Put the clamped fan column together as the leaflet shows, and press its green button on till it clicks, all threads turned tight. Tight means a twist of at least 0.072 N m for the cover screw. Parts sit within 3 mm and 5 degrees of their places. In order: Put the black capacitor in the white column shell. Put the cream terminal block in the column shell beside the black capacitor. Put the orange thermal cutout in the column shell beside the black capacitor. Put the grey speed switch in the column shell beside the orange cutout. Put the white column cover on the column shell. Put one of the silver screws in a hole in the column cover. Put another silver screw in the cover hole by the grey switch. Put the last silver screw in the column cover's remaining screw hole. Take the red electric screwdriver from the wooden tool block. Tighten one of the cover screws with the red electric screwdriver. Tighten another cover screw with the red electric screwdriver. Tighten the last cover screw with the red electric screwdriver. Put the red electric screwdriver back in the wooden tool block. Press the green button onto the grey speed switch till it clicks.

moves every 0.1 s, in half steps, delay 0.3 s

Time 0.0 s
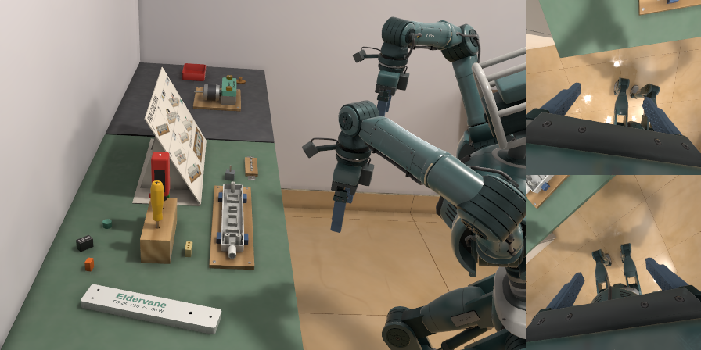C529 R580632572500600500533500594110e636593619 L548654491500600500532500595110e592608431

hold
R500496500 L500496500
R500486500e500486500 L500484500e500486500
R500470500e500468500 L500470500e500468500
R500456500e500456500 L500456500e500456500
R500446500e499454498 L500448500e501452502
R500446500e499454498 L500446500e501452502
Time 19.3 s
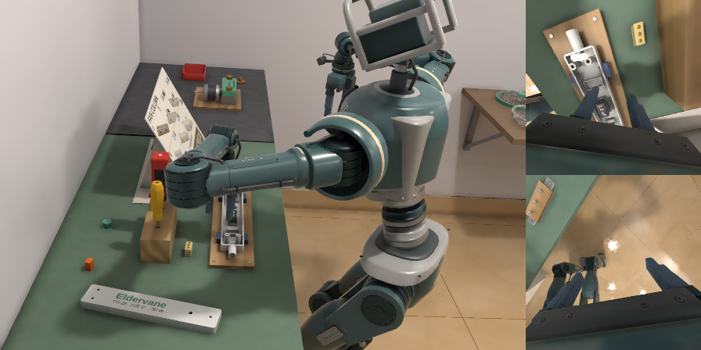C529 R568666663500600500554500584110e642624666 L480698548500600501418499558051e470632474

L463502458500568500500
L464504457500568500500
L463504455498568501500
L467510460498560501500
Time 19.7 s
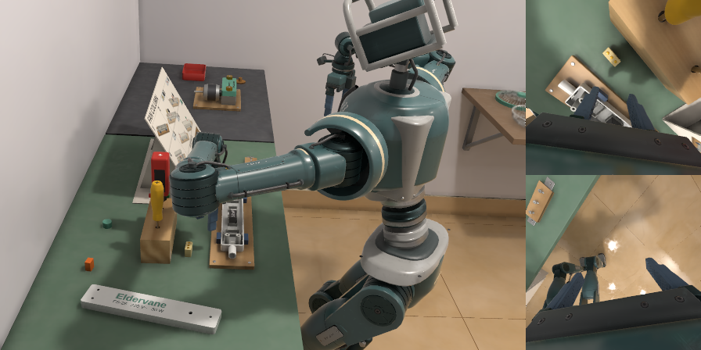C529 R568666663500600500554500584110e642624666 L472698539500600501454499589051e474630465

L473520470500548500500
L482524481500532500500
L492516491
hold
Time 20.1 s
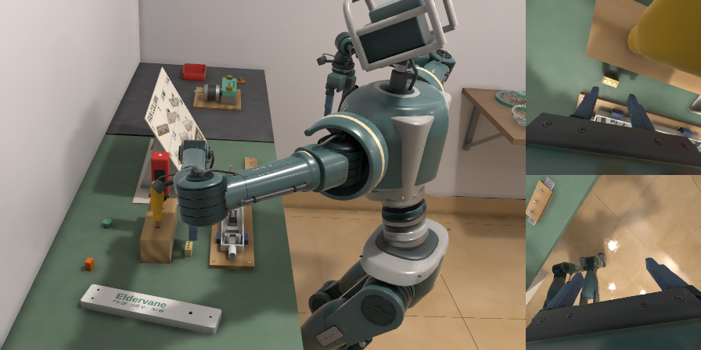C529 R568666663500600500554500584110e642624666 L466700532500600501491499600051e477629460

L500500500500500500500
hold
hold
L500514500
L500526500500500500494
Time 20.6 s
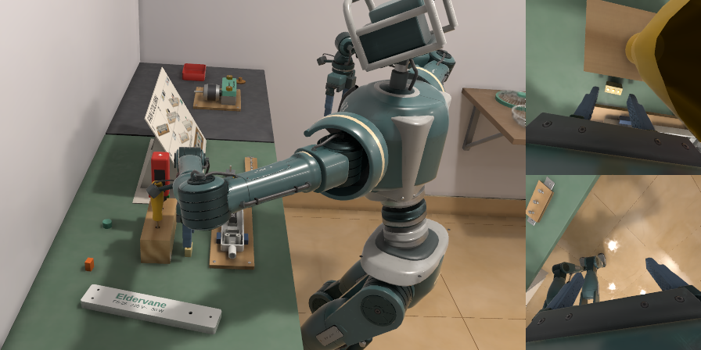C529 R568666663500600500554500584110e642624666 L464702530500600501501499600051e479630458

L500534500
L500530500
hold
L500506500
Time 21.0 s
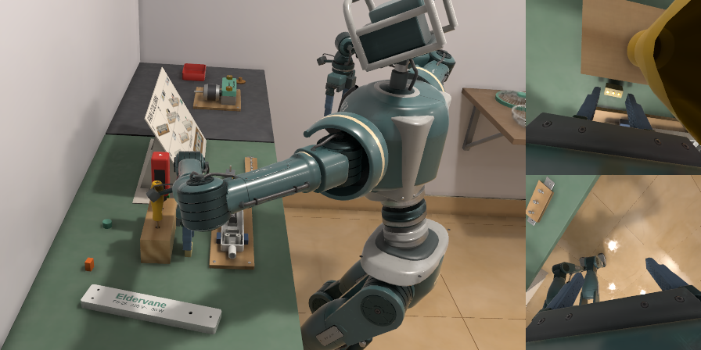C529 R568666663500600500554500584110e642624666 L464706530500600501501499600045e478631459

hold
L500500500500500500479
L500500500
hold
hold
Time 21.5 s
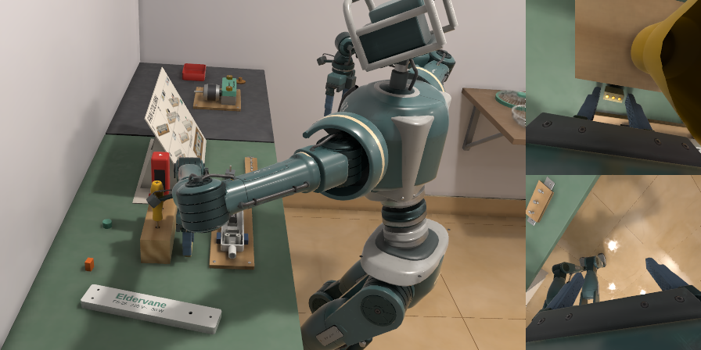C529 R568666663500600500554500584110e642624666 L464709530500600501501499600045e478632459

hold
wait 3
L504472502500492500500
L509444505500482500500
L520440515500464500500
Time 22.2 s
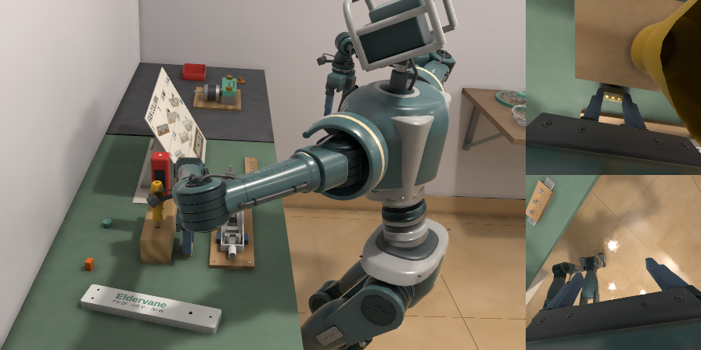C529 R568666663500600500554500584110e642624666 L464709530500600501501499600033e478632459

L531458519500446500500e495488507
L538476523500434500500e490490516
L539486522499432498500
L540492524499432498500
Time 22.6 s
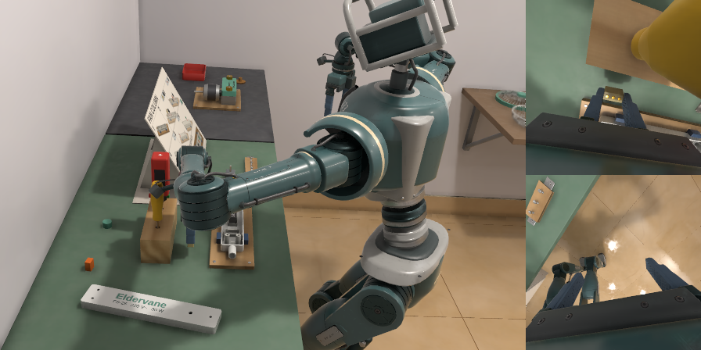C529 R568666663500600500554500584110e642624666 L467700532500600501482499598033e478630459

L539494522500432500500
L539496522500432500500
L539494522502432499500
L539494525500432500500
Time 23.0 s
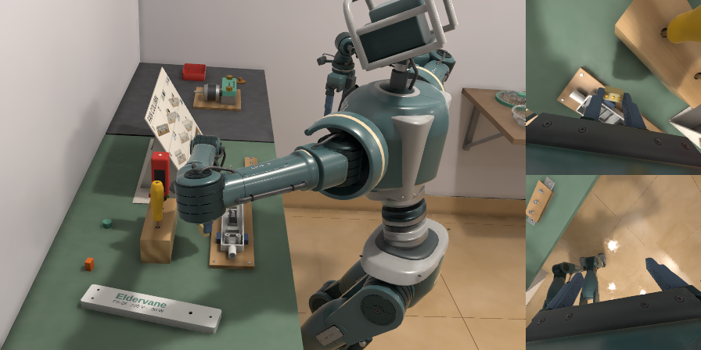C529 R568666663500600500554500584110e642624666 L475697537500600500439500579033e475630463

L539494522500432500500e487500531
L539496522500432500500e486496530
L536500522500434500500
L530518517500448500500
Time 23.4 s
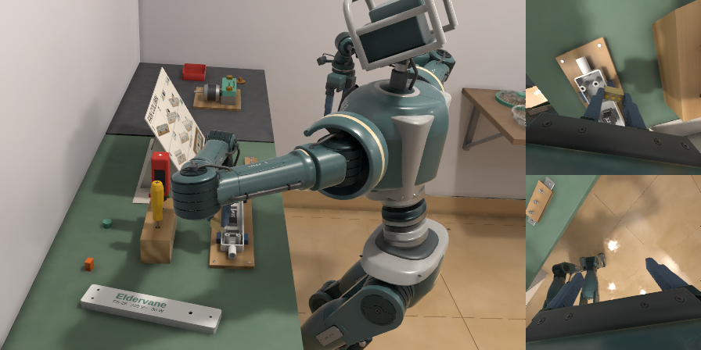C529 R568666663500600500554500584110e642623666 L483696542500600500409500541033e473631469

L520532512500464500500
L512526505500480500500
L504510502
hold
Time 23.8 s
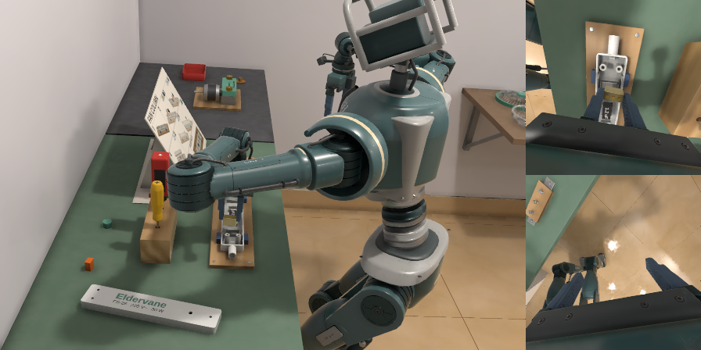C529 R568666663500600500554500584110e642624666 L490698545500600500400500502033e471632474

hold
L500504500
L500508500
L500510500
L500510500
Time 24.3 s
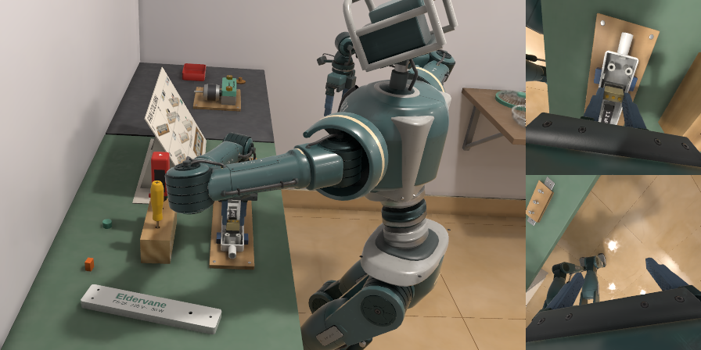C529 R568666663500600500554500584110e642624666 L491700546500600500400500496033e470633475

L500510500
L500510500
L500510500
L500510500
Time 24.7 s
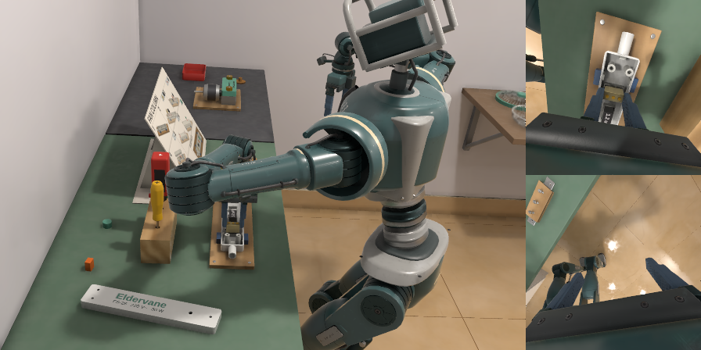C529 R568666663500600500554500584110e642624666 L491702546500600500400500496033e470634475

L500510500
hold
hold
L500504500500500500510
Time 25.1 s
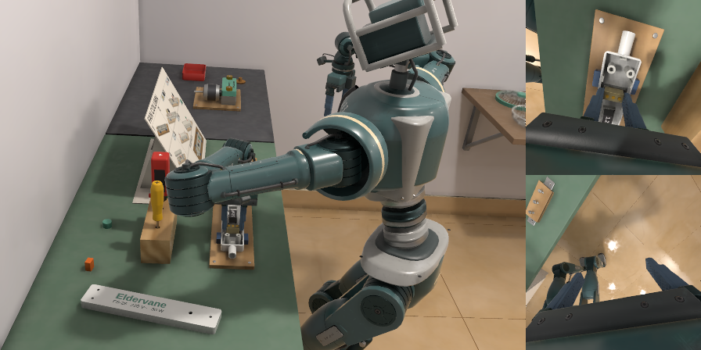C529 R568666663500600500554500584110e642624666 L491704546500600500400500496033e470635475

L500504500500500500509
hold
hold
L499496498
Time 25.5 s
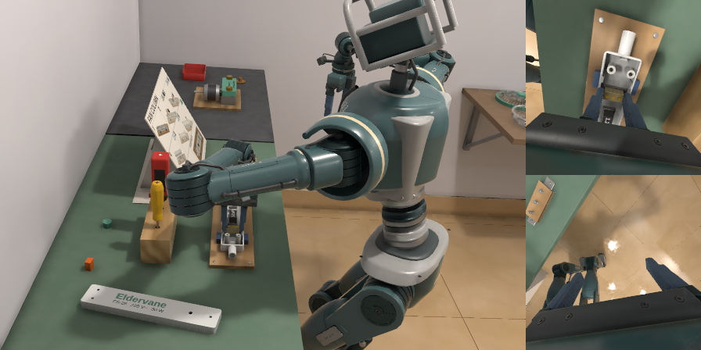C529 R568666663500600500554500584110e642624666 L491704546500600500400500496042e470635475

L495472494
L487448485500502500489
L468444459500504500500
L449456428500506500500
L436466410500506500500
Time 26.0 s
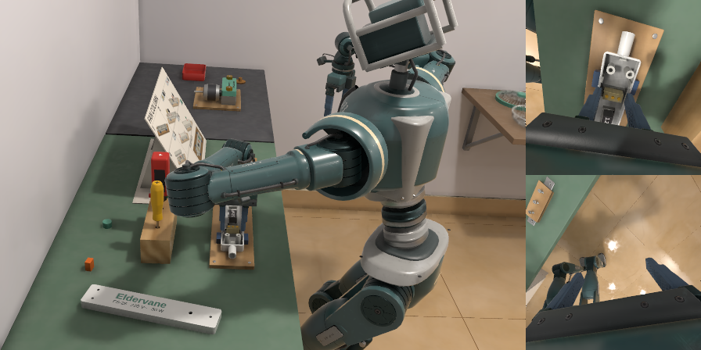C529 R568666663500600500554500584110e642624666 L490701545500600500400500496038e471633473

L434470407500506500500
L429472411500506500500
L424476415499506498500
L415482422499508498500
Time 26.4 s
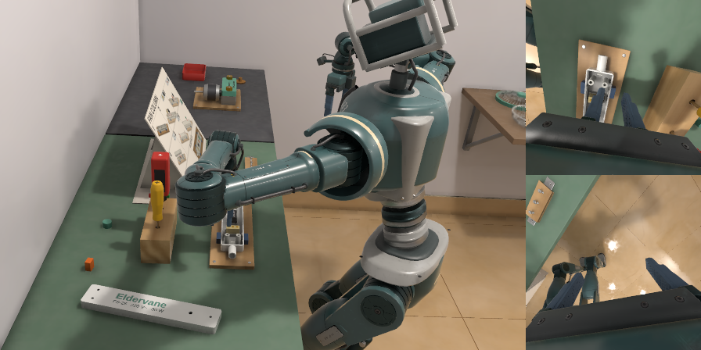C529 R568666663500600500554500584110e642624666 L480692530500600501400500500031e482629453

L407488434498508501500
L397494450498508501500
L390502464498506501500
L387510479500508500500e467498530
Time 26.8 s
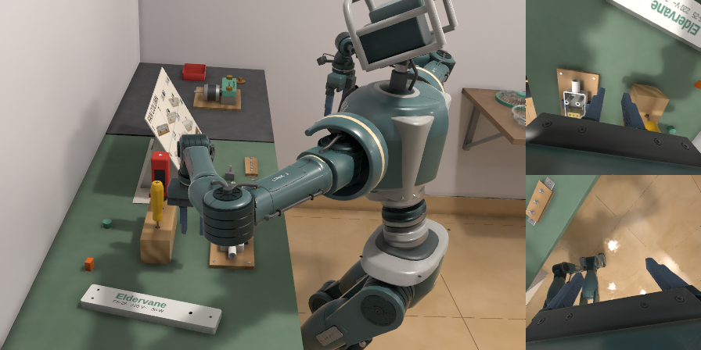C529 R568666663500600500554500584110e642624666 L466688515501600501400501504031e490628444

L386516488501508502500e458496540
L387524498500508503500
L387530508498506501500
L390538518498506501500
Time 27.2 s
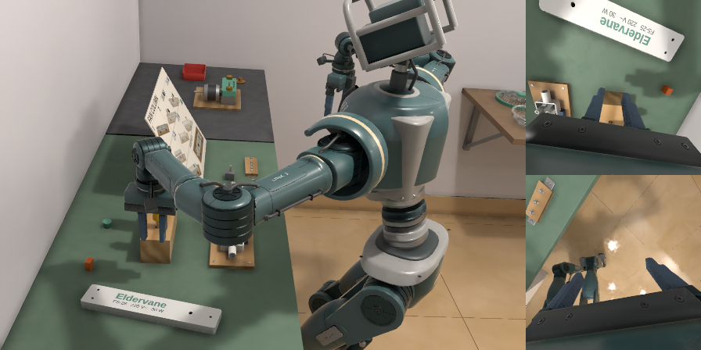C529 R568666663500600500554500584110e642623666 L441688506501600501400501510031e486627448

L397544523500506503500
L420548519500506503500
L446548516
L472532510
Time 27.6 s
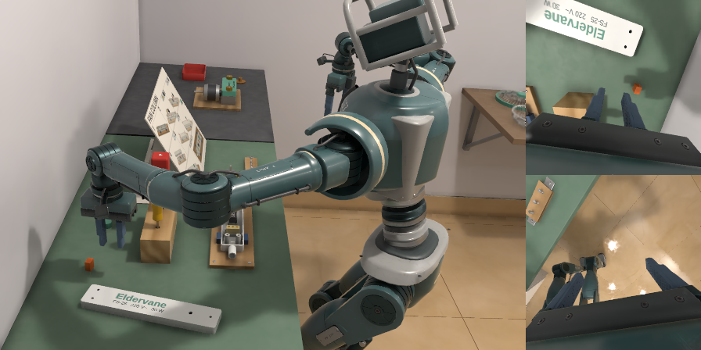C529 R568666663500600500554500584110e642624666 L418694507501600501401501514031e475630463

hold
L500502503
hold
L500502500500502500500
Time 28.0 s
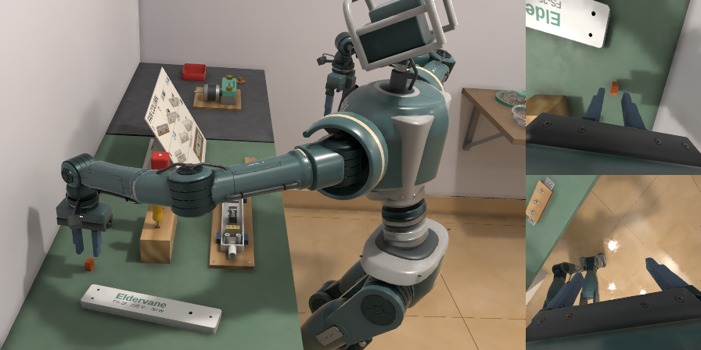C529 R568666663500600500554500584110e642624666 L408702510500600501401500516031e472633472

L500500500
L500508500500500500500
L500524503
L500538500500500500494
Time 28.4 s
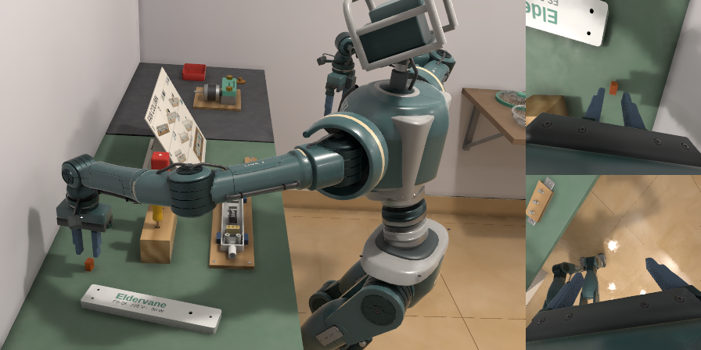C529 R568666663500600500554500584110e642624666 L408702510500600500401500517031e472633472

L500540500500500500500
L500530500
hold
L500504500
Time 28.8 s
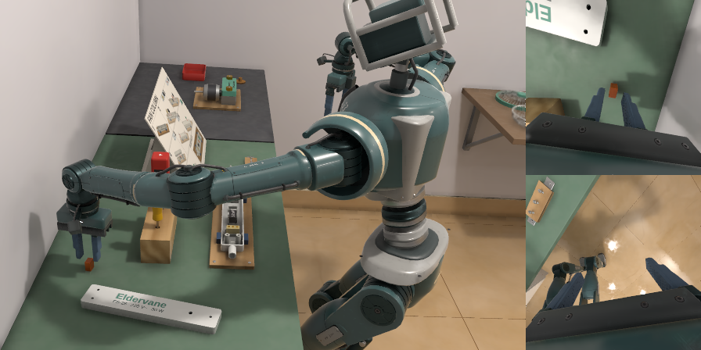C529 R568666663500600500554500584110e642624666 L408706510500600500401500517029e471635472

hold
L500500500500500500482
hold
hold
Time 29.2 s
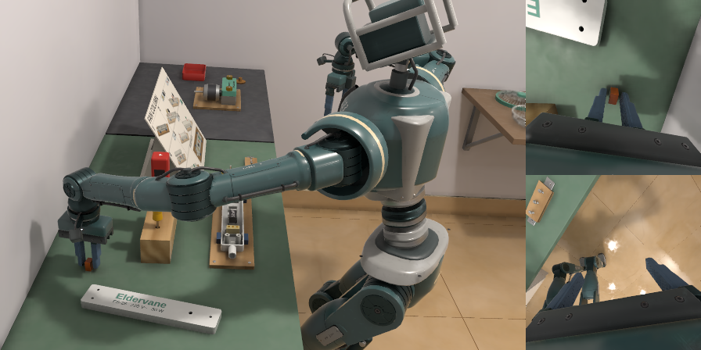C529 R568666663500600500554500584110e642624666 L408710510500600501401500516025e471636473

hold
hold
hold
L504472499
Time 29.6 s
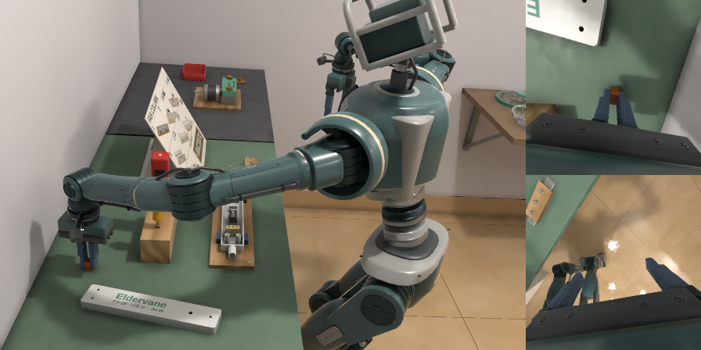C529 R568666663500600500554500584110e642624666 L408710510500600500401500516013e471636473

L512446498500504500500
L537428495500514500500
L566430495500524500500
L583432491500530500500
L589436491500532500500
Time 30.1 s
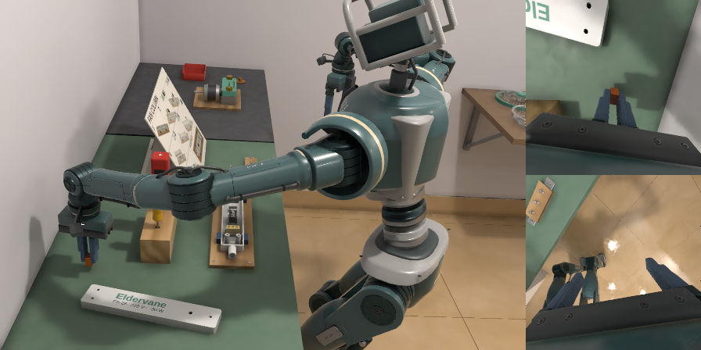C529 R568666663500600500554500584110e642624666 L410703510500600501402499519013e473632468

L591438494500534497500
L592440499500534497500
L594448508500536497500
L597458521499538498500
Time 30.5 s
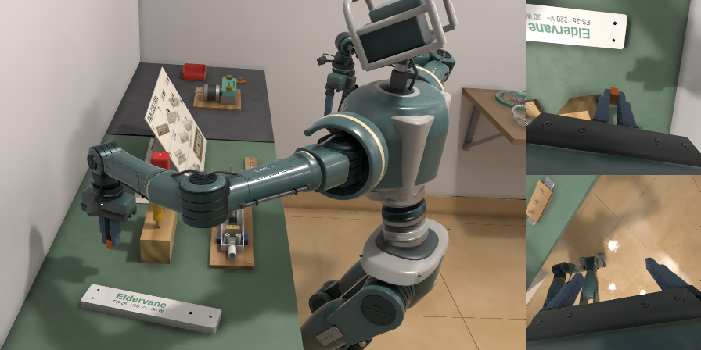C529 R568666663500600500554500584110e642624666 L427689508498600501408498539013e482628453

L597472539499538498500
Re500502500 L594486554499536498500e497492503
L589500567500534497500e483492520
L584508573502534499500e473494533
